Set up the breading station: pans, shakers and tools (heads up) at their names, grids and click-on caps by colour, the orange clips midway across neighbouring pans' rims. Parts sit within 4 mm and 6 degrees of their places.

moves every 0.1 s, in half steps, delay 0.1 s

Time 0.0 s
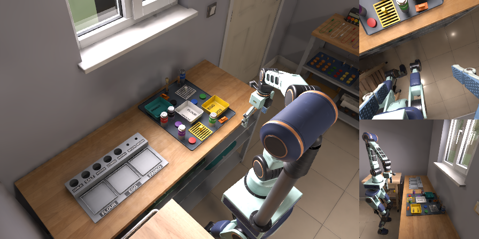C549 R602768487500600501577499564138e601656409

hold
B504497503
B514491512
B528483522
B539476530
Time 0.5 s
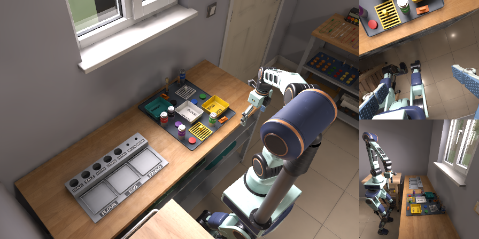C549 R600768491500600501576499566138e601656412

B543473534
B541474533
B535479528
B522487518
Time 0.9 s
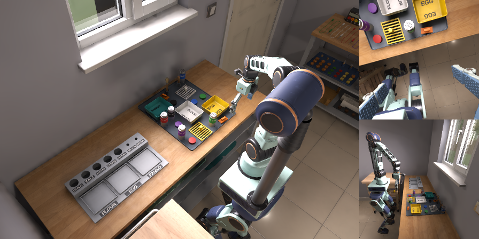C549 R587768512500600501569499573138e597656432

hold
hold
hold
hold
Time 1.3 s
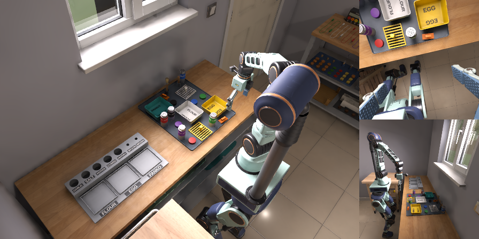C549 R584768516500600501567499574138e594656438

hold
hold
R500502500
R500510500e500510500
R500524500e500526500
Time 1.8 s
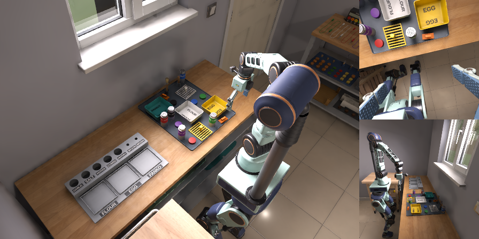C549 R584769516500600501567499574138e595656438

R500538500e500538500
R500550500e498542504
R500552500e498542504
R500546500e498542501
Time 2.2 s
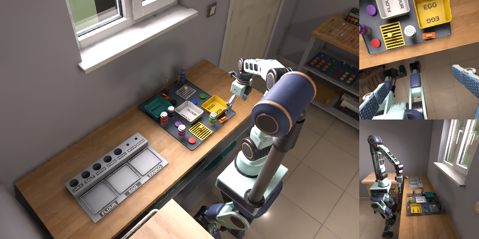C549 R584778515500600501567499574138e594663439

R500542500e500542500
R500538500e502542499
R500540500e502542499
R500538500e502542496
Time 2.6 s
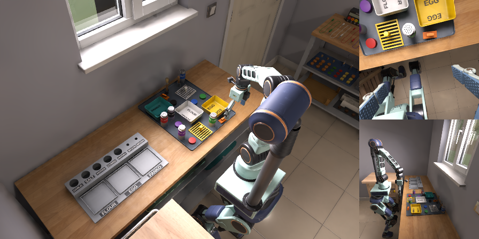C549 R584787516500600501567499574138e594672439

R500524500e502538493
hold
hold
hold
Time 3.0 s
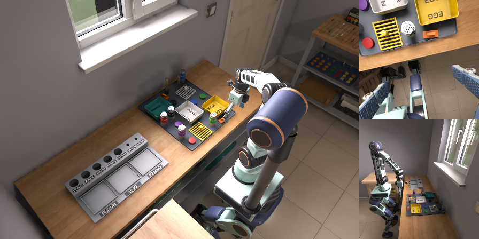C549 R584791515500600501567499574138e595680438

hold
hold
R491494505
R480486514
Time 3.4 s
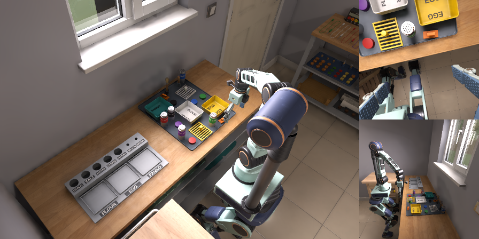C549 R584791516500600501567499574138e594679438

R459488526
R440496537500500503500
R423506548499502506500
R415510554499502508500
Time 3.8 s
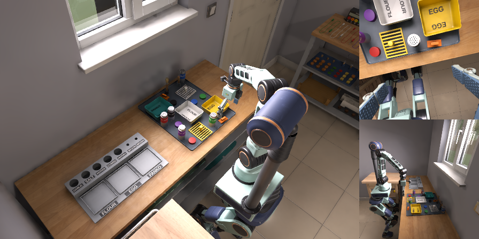C549 R574789522499600501567500574138e592680443

R411514555500500510500
R411516555502502509460
R411518555502502509460
R409520556500502510460
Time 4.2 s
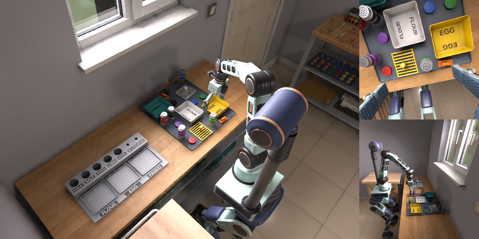C549 R554792534493600500568504573136e583683456

R411520555502502512460
R412520557502502512460
R412520557502502512460
R411522555500502510460
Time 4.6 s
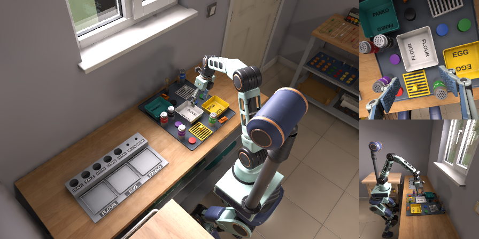C549 R535797546486599500569509572085e574689469

R412522554502500509460
R414522555503500510465
R414524555502502512500
R414526555502502512500
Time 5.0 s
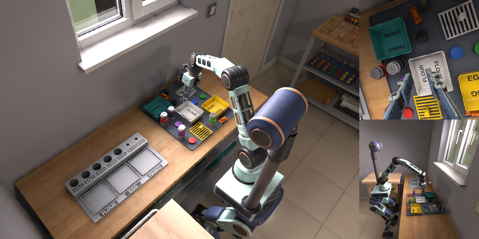C549 R516802558480598500568514572028e565698481

R414532555503502510500
R419534553502502509500
R428538548501502507500
R444538538502502506500
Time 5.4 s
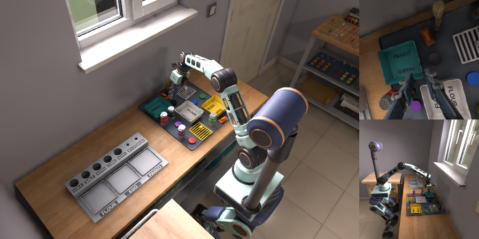C549 R498809569474597500568518571028e556712493

R463534525
R480528514
R494516505
R498504501
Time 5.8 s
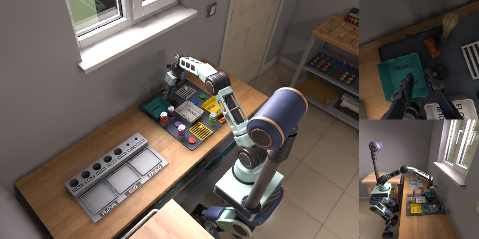C549 R491816573472596501569519570028e552723499

hold
hold
R499516496
R499532493
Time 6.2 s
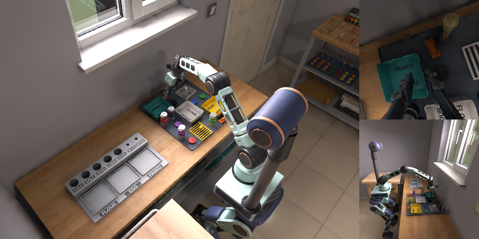C549 R491816574472596502569519570028e552723499

R498550494503500500500
R497556497503502500500
R500550497
R500532500
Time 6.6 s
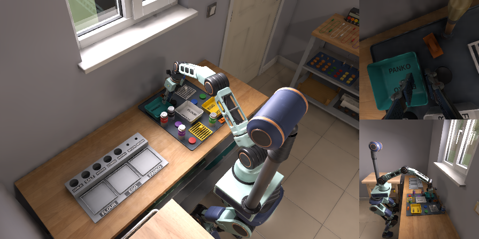C549 R490827572472596503569518570028e550725499

R501516502
R500504500
hold
R500498500500500500472
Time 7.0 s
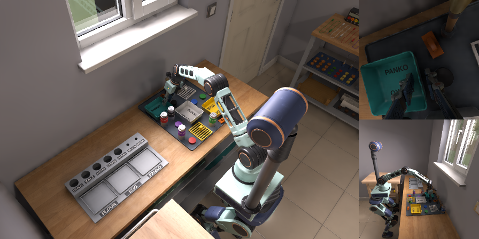C549 R490830572472596503569518570028e550727500

hold
hold
hold
hold
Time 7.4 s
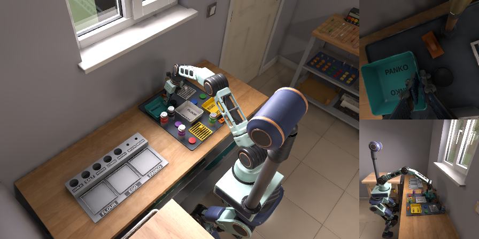C549 R490830572472596503569518570002e550727500

hold
hold
hold
R500486500
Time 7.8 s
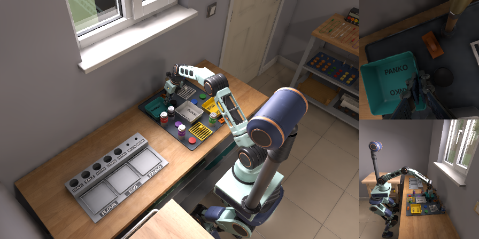C549 R490830572472596503569518570002e550726500

R502466499
R500442497
R500426490e504464476
R498410478e503454466
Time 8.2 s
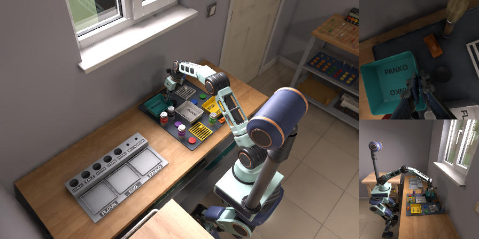C549 R490821572472596503569518570002e551723499

R496406464
R493414444
R490430425
R488456406
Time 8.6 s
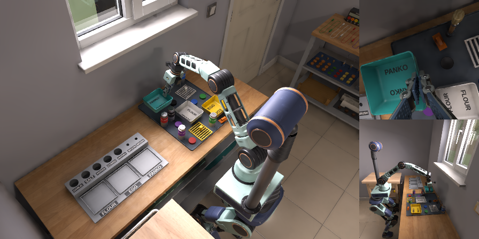C549 R489802563472596503569518570002e553711489

R486478398
R486494395
R486498395
R487500392
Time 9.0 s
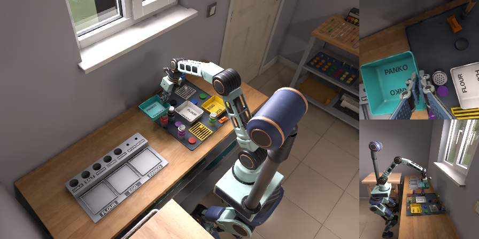C549 R486798541472596503569518570002e555699475

R486502395
R486502395
R486502395
R485506393
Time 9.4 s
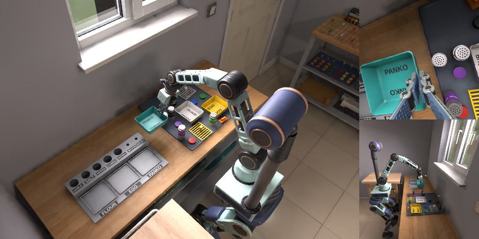C549 R483798518472596503569518570002e559691462

R486512395
R487518399
R486526398
R487540402
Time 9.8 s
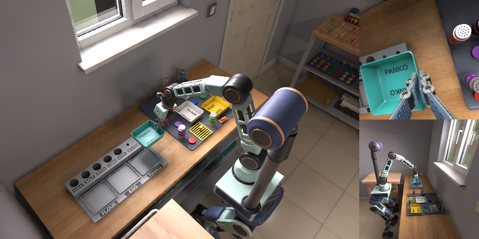C549 R480802495472596503569518570002e562687452

R489554414
R491564438
R494566461
R498554481
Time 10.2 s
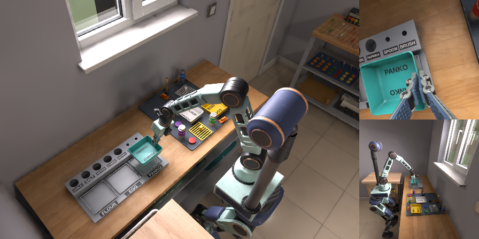C549 R477814478472596503569518570002e558688448

R499536493
R499518498
R500506500500500500500
hold
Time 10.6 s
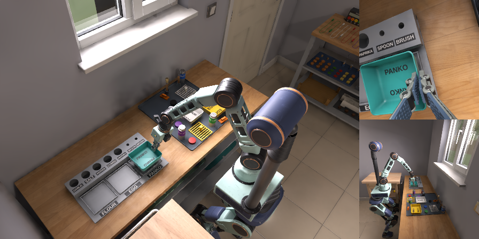C549 R477821477472596503569518570002e553690450

hold
R497512500
R497524500
R497530500
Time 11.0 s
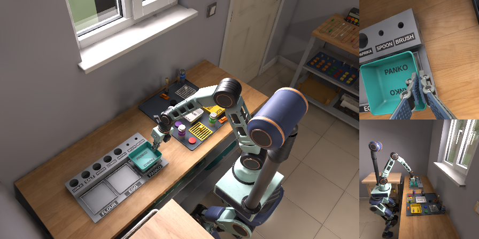C549 R477822477472596503569518570002e553691450

R500528500
R500516500
R502506499499500498512
hold
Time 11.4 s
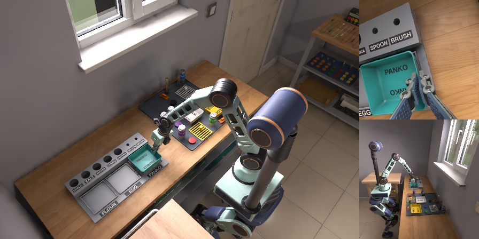C549 R477827477472596503569518570002e549693452

R500498500500500500500
hold
R500500500
hold
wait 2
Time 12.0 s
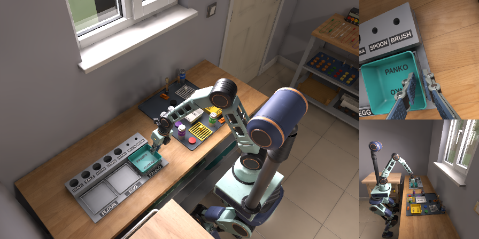C549 R477827477472596503569518570018e549693452

R504486499
R508470501
R513452500
R516440507
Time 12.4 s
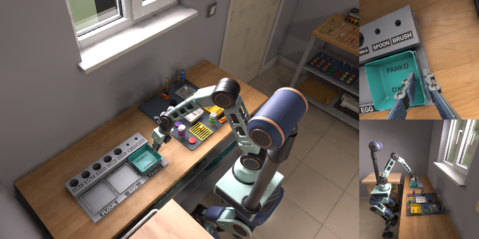C549 R478823477472596503569518570018e551691451

R525440531502500496500
R535446559502500493500
R542464577503500487500
R548478590504500483510
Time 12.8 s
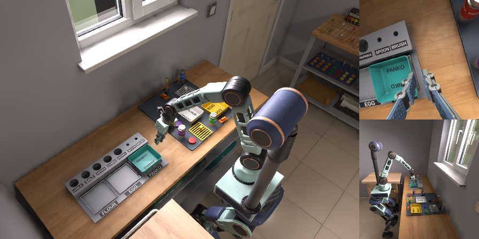C549 R484811485475597504570515570018e560687449

R549490592505500481500
R551496590505498481500
R551500590506498482500
R550502593508500481500
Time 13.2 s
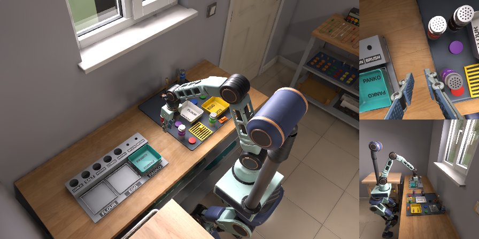C549 R495808505489599507570503571028e560688453

R550504593508500481500
R550506593508500481500e469522528
R551510590506500482500
R548516587506498482500
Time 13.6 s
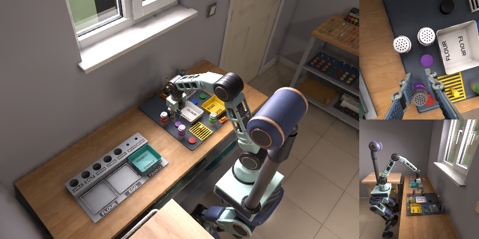C549 R506809525503599511570490571028e555692460

R543524578506500485500
R534530563505500491500
R521530542503500495500
R511526520
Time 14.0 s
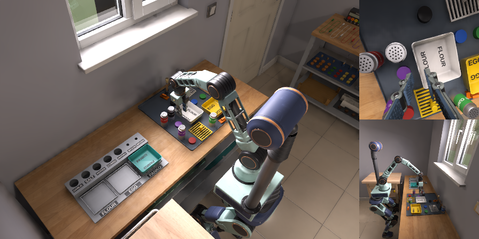C549 R515815541512598514568481571028e549698468

R504516507
R501506502
hold
hold
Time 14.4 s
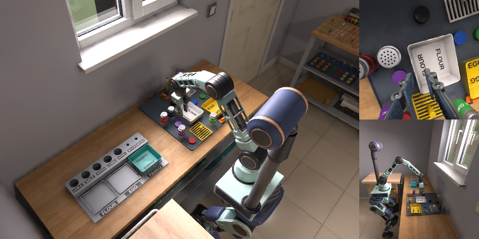C549 R516818542513598515568481571028e548701471

hold
hold
R497514503
R494528502
R494544502
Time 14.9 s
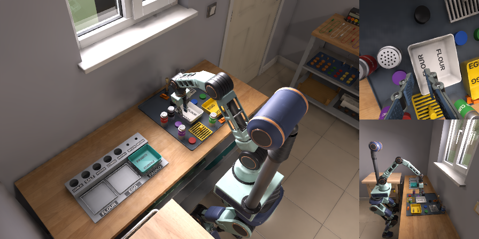C549 R515820543512598515568481571028e547701471

R497548503
R498542501
R500530500
R500514500
